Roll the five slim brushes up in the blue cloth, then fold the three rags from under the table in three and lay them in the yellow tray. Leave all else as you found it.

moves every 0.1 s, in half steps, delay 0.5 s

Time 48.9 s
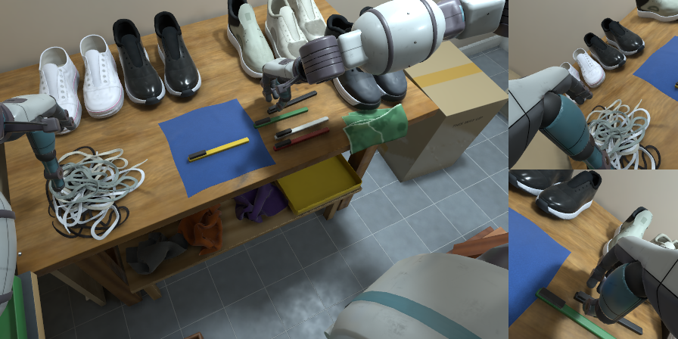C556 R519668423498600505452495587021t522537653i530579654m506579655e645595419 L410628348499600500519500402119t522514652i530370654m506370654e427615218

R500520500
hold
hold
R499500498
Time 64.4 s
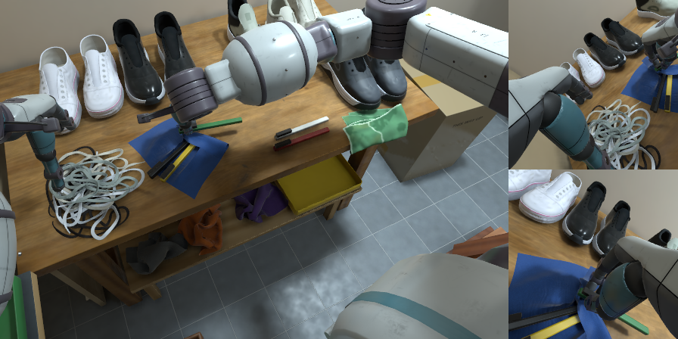C556 R460664397499600505474495597006t521544653i529571654m506571654e575601409 L410628348499600500519500402119t522514652i530370654m506370654e427615218

R500520500
R500522500
R500524500
R500524500
R502522499e499506498
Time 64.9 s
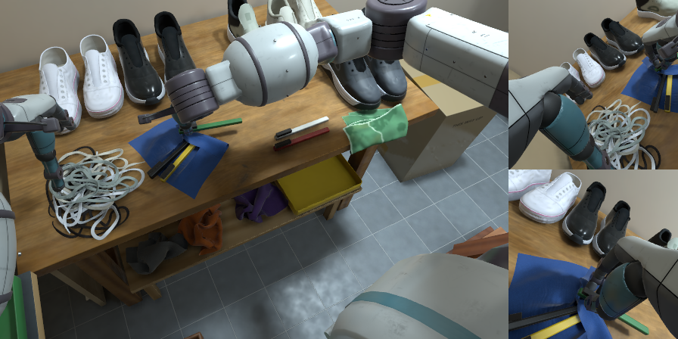C556 R460665397499600505474495597006t521544653i529571654m506571654e575602409 L410628348499600500519500402119t522514652i530370654m506370654e427615218

R502524499
hold
hold
hold
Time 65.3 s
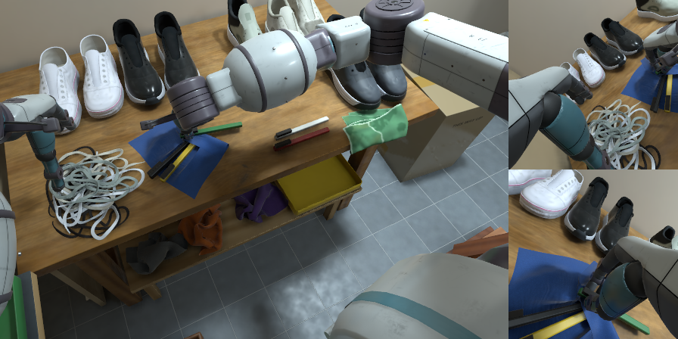C556 R460669397499600506474494596006t521544652i529571654m506571654e575605408 L410628348499600500519500402119t522514652i530370654m506370654e427615218

hold
R504510501
R504502501
R507490502
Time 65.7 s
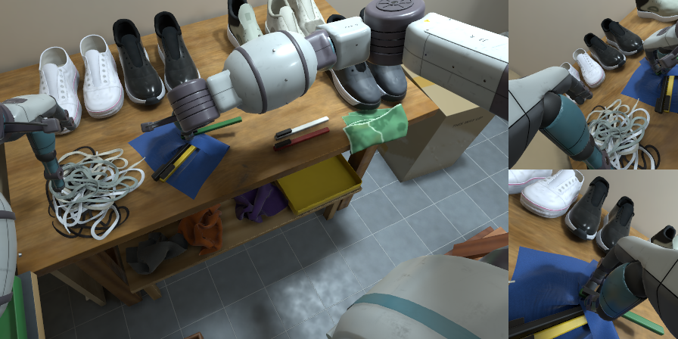C556 R460669397498600506474494596007t521545652i529571654m506572654e575604408 L410627348499600500519500402119t522514652i530370654m506370654e427615218

R509480502
R514476504
R521480506500498500500
R528488508e525486515
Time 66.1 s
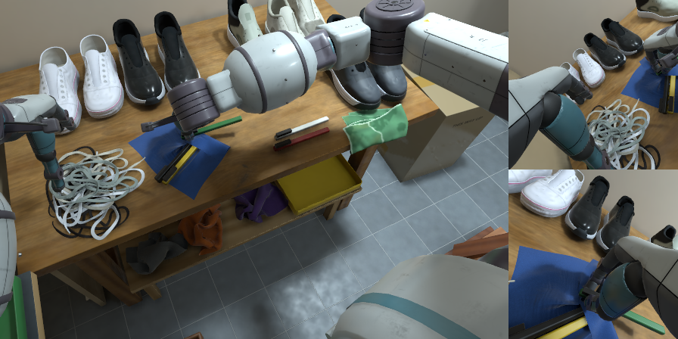C556 R460669397499600505474495596007t521545652i529571654m506572654e575604408 L410628348499600500519500402119t522514652i530370654m506370654e427615218

R530494510500498500500
R530498510500498500500
R531498512499496498500
R530498510
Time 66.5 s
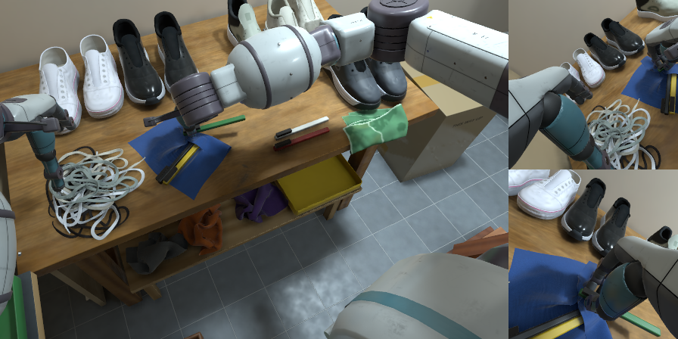C556 R463666398499600505474494596007t521544652i529571654m506572654e577603410 L410628348499600500519500402119t522514652i530370654m506370654e427615218

R531498512500498500500
R530500510498496501500e535494512
R530500510e533490511
R523498508
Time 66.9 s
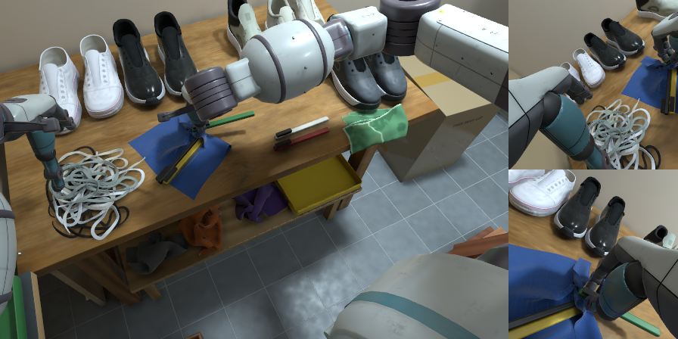C556 R469665399498600506472494596007t521544652i529571654m506572654e583601413 L410628348499600500519500402119t522514652i530370654m506370654e427616218

R516500506
R507500502499498498500
hold
hold
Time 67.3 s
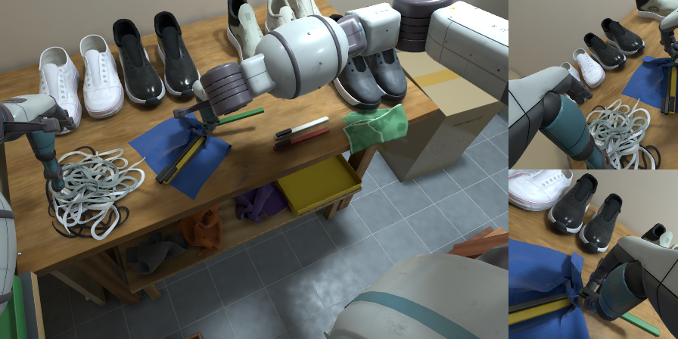C556 R475664402498600505470495595007t521544652i529571654m506572654e590601415 L410628348499600500519500402119t522514652i530370654m506370654e427615218

hold
hold
hold
hold
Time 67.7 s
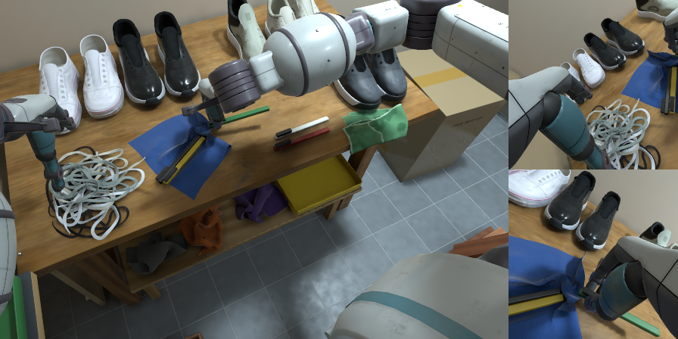C556 R478664402499600505469495595007t521544652i529571654m506572654e594600416 L410628348499600500519500402119t522514652i530370654m506370654e427615218

R507500502
R516502504
R525502505
R527502507501498502500
R529502506
R531504505500498500500
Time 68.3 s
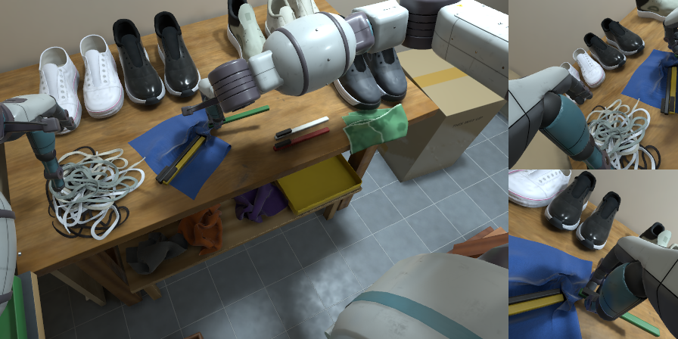C556 R478664402499600505469495595007t521544652i529571654m506572654e594600416 L410628348499600500519500402119t522514652i530370654m506370654e427615218

R529502506e528492508
R529502508499498498500
R529502508
R529504506500498500500
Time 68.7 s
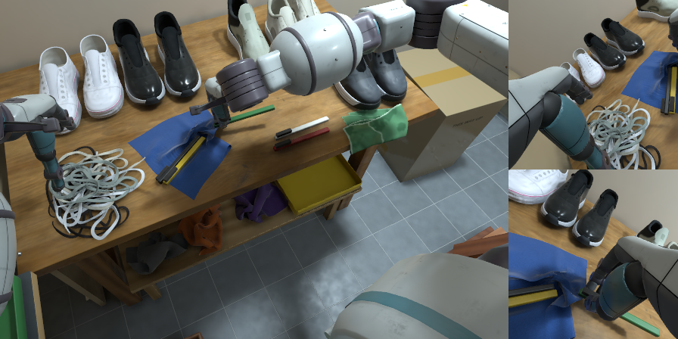C556 R483664403498600505468495595007t521544652i529571654m506572654e599600417 L410628348499600500519500402119t522514652i530370654m506370654e427615218

R529504508500498500500
R529504508
R529504508500498500500
R528504508e533492505
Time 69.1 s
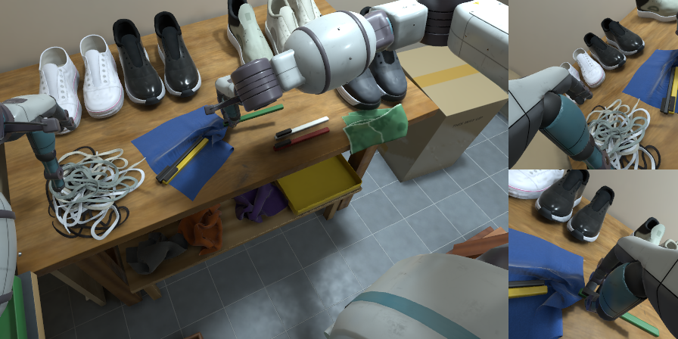C556 R489665405498600505467495594007t521544652i529571654m506571654e606600419 L410628348499600500519500402119t522514652i530370654m506370654e427616218

R529504512500498500500
R528504510
R528508510499498498500
R526506511
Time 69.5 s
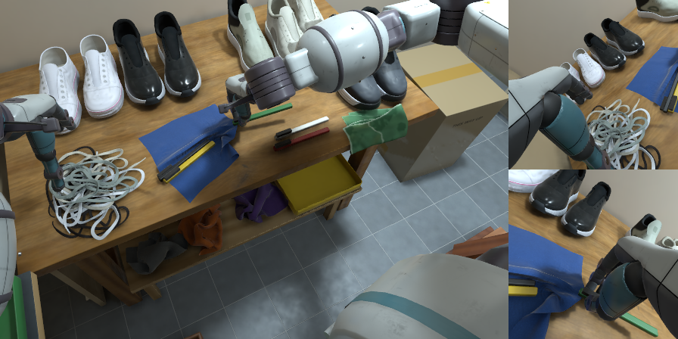C556 R496666406498600505466495594007t521544652i529571654m506571654e614600420 L410628348499600500519500402119t522514652i530370654m506370654e427616218

R529506512500498500500
R526506511500498500500
R521506508500498500500
R514504506e517492501
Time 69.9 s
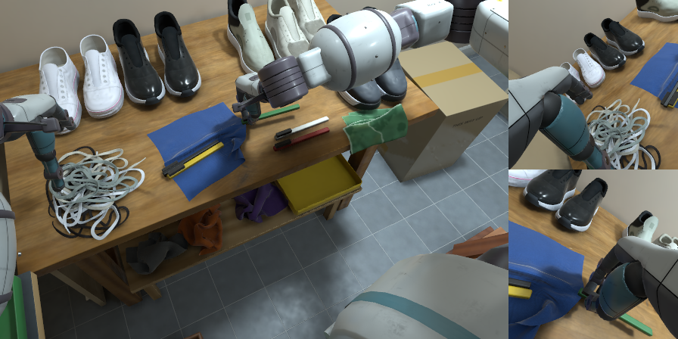C556 R502667408498600505465495593006t521544652i529571654m506571654e621599420 L410628348499600500519500402119t522514652i530370654m506370654e427616218

hold
R502500501
hold
hold
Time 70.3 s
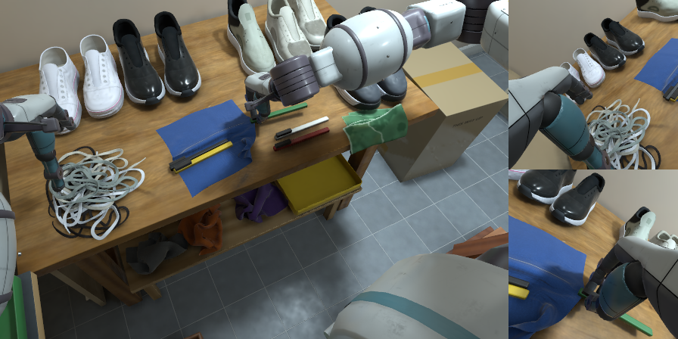C556 R507668410498600505463495593006t521544652i529571654m506571654e626599420 L410628348499600500519500402119t522514652i530370654m506370654e427616218

hold
hold
R502506501
R504512501
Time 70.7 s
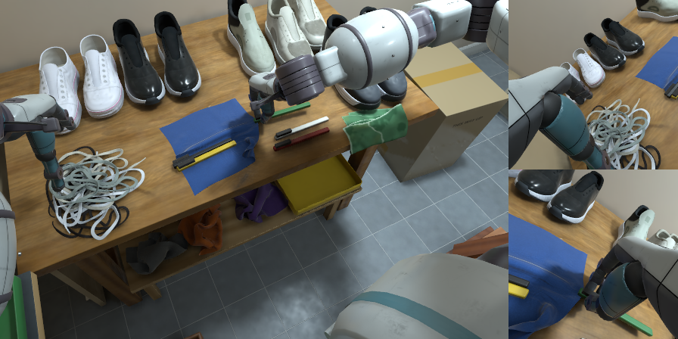C556 R509669411498600505463495593006t521544652i529571654m506571654e629598420 L410628348499600500519500402119t522514652i530370654m506370654e427615218

R504516501
R504514501
R502510501
hold
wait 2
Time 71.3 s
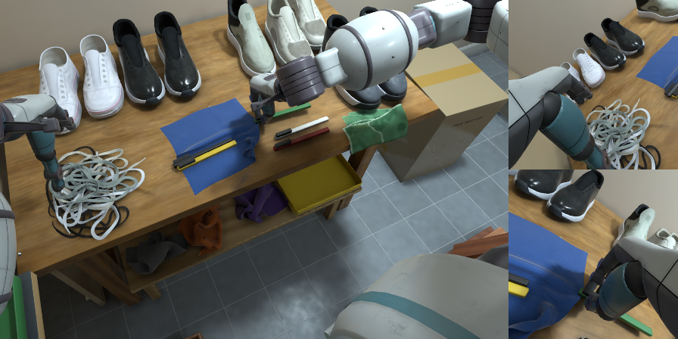C556 R510670411498600505463495593006t521544652i529571654m506571654e629599420 L410628348499600500519500402119t522514652i530370654m506370654e427615218

hold
Rt501506499i500496499m500498500
Rt500501500i500499500m500499500
Rt500499500i500501500m500501500
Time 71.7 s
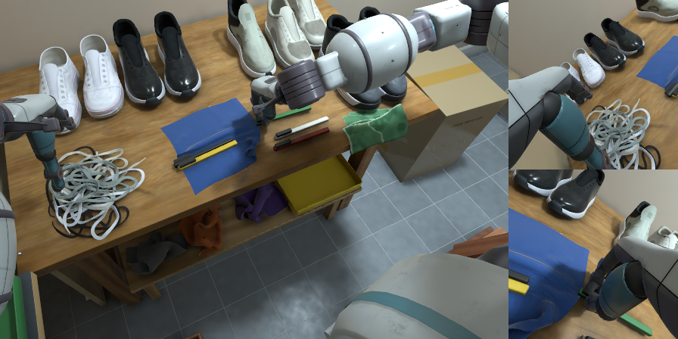C556 R510672411498600505463495593006t521544652i529571654m506571654e630600420 L410628348499600500519500402119t522514652i530370654m506370654e427615218

hold
Rt500500499i500501500m500502500
Rt500499500i500501500m500502500
Rt500495500i500506500m500505500
Rt500494500i500506500m500507500
Rt500495500
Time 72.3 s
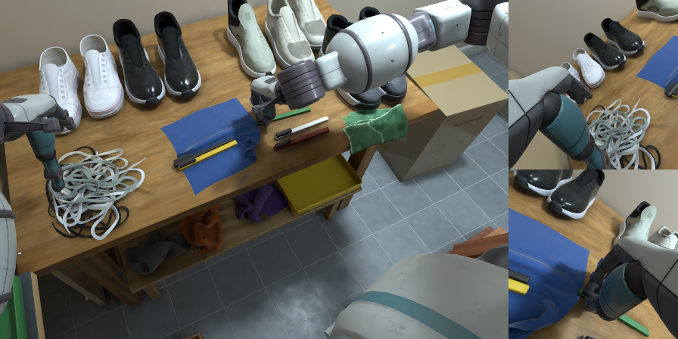C556 R510672411498600505463495593010t521542653i529572654m506572654e630600420 L410628348499600500519500402119t522514652i530370654m506370654e427615218

Rt500498500
Ri500501500
Rt500500501
hold
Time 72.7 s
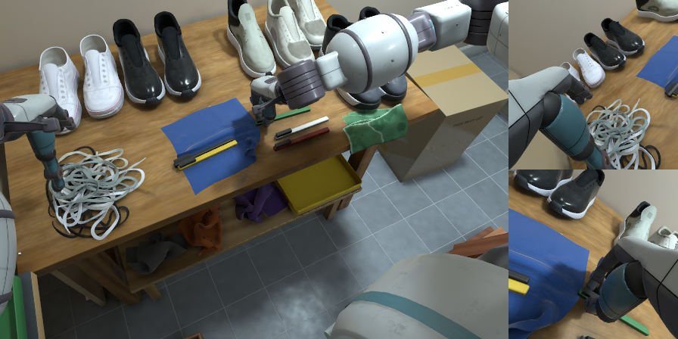C556 R510672411498600505463495593016t521539653i529576654m506575654e630600420 L410628348499600500519500402119t522514652i530370654m506370654e427615218

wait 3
R502498501
R505496503
R509496503
R511494503
R511494503
R510494505
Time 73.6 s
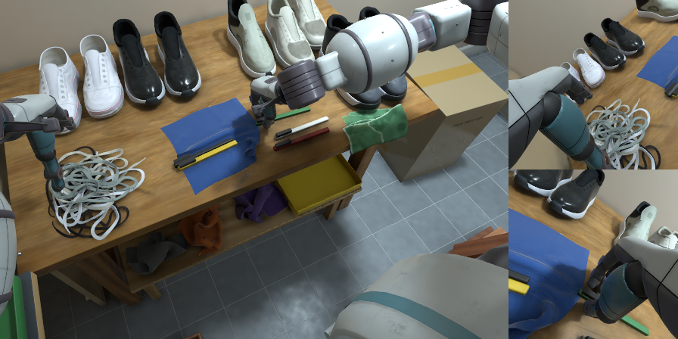C556 R510672411498600505463495593023t521536654i529579654m505580655e629600420 L410628348499600500519500402119t522514652i530370654m506370654e427615218

R507496504
R505496503
R502498501
hold
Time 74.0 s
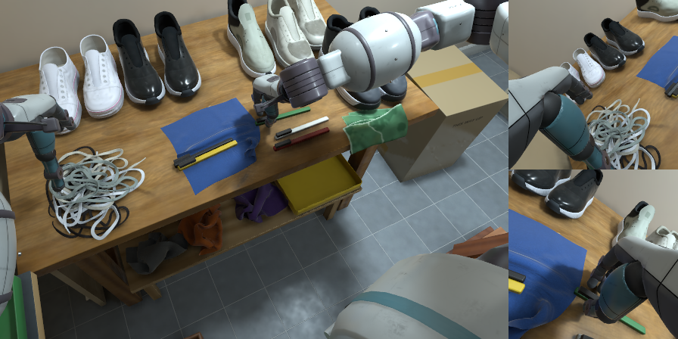C556 R512671412498600505463495593023t521536654i529579654m505580655e632599420 L410628348499600500519500402119t522514652i530370654m506370654e427615218

hold
R500504500
R500508500
R500510500
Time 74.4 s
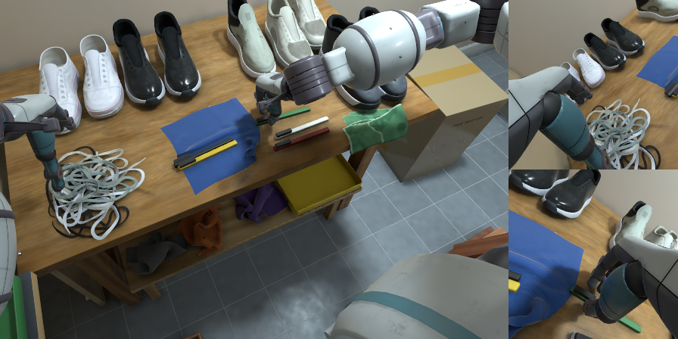C556 R514670413498600505463495593023t521536654i529579654m505580655e634599420 L410628348499600500519500402119t522514652i530370654m506370654e427615218

R498508501
hold
R500502500
hold
hold
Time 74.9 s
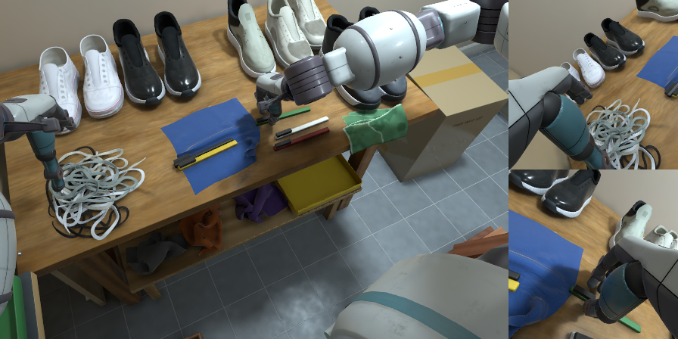C556 R514671413498600505463495593023t521536654i529579654m505580655e634599420 L410628348499600500519500402119t522514652i530370654m506370654e427615218

Rt500503500i500499500m500498500
Rt500506500i500496500m500495500
Rt500506500m500495500
Rt500506500i500496500m500495500
Rt500506500i500496500m500495500
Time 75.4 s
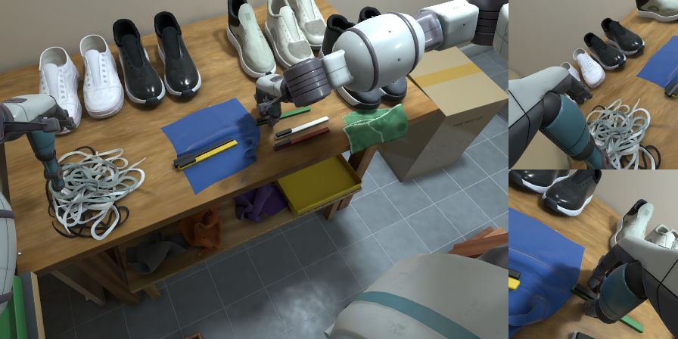C556 R514672413498600505463495593023t521536654i529579654m505580655e634600419 L410628348499600500519500402119t522514652i530370654m506370654e427615218

Rt500506500i500496500m500495500
Rt500501500i501500500m500494500
Rt500504498i500498499m500499499
Rt501510496i500495498m501498498
Rt502516494i500491497m501497497
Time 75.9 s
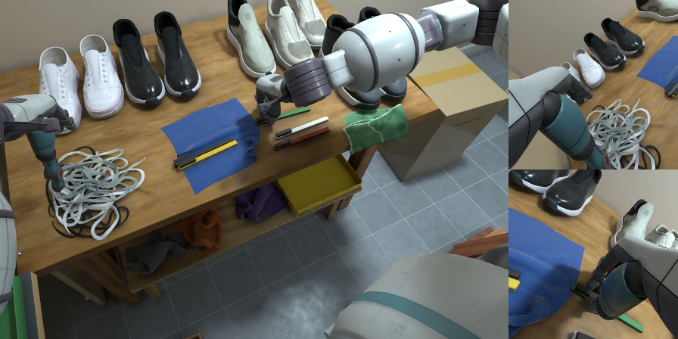C556 R514672413498600505463495593012t521542654i529575654m505575655e634600419 L410628348499600500519500402119t522514652i530370654m506370654e427615218

hold
Rt501513496m500495498
Ri499491497
hold
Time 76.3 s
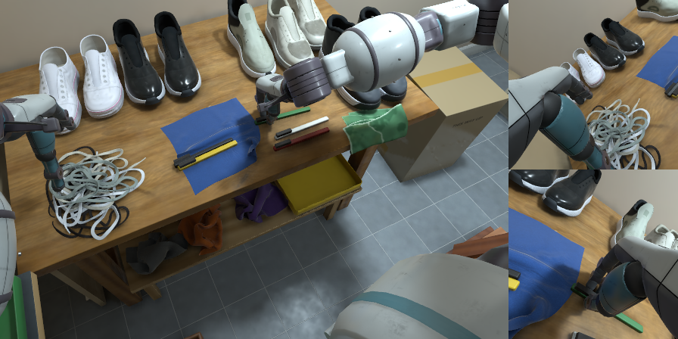C556 R514672413498600505463495593007t521545654i530574654m505571655e634600419 L410628348499600500519500402119t522514652i530370654m506370654e427615218

hold
hold
R500498500
R500494500
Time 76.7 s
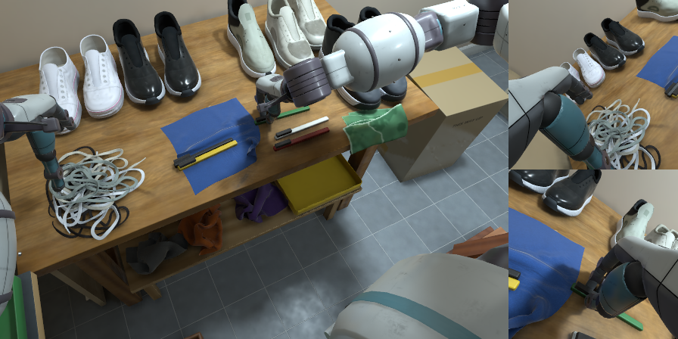C556 R514672413498600505463495593005t522547653i530573654m506571654e634600419 L410628348499600500519500402119t522514652i530370654m506370654e427615218

R500490500e499488502
R500488500
R500488500
R500490500t501511497i500493498m500497499
R500492500t501509497i500494498
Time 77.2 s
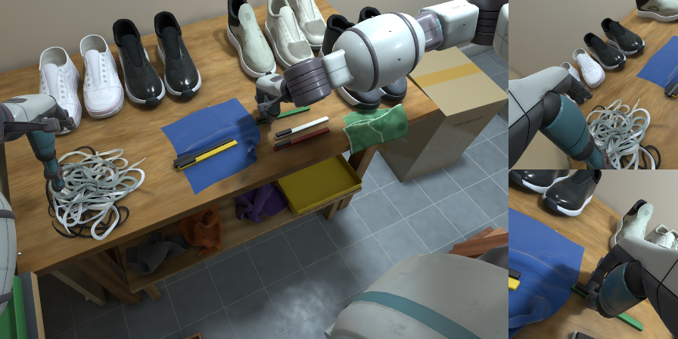C556 R514671413498600505463495593005t521547653i529573654m506571654e634600419 L410628348499600500519500402119t522514652i530370654m506370654e427615218

R500494500
hold
hold
hold
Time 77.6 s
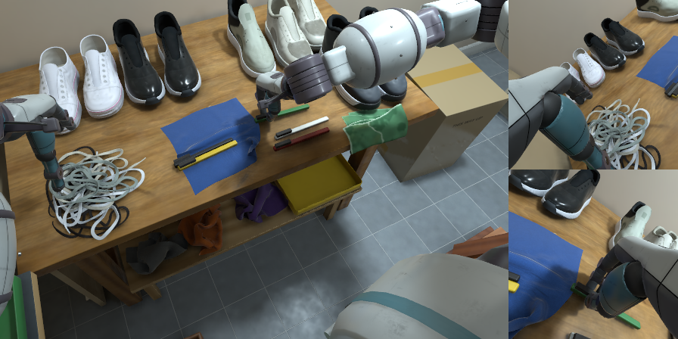C556 R514669413498600505463495593005t521547653i530573654m506571654e634598420 L410628348499600500519500402119t522514652i530370654m506370654e427615218

L511504509500502500500t500497501i500503501m500503500
L523510522500504500500t500494501i500507501m500507500
L535516533500506500500t500491501i500510501m500510500
R500500500 L542520542500508500500t500489500i500510500m500511500
L547522544502510499500t500489500i500509500m500511500
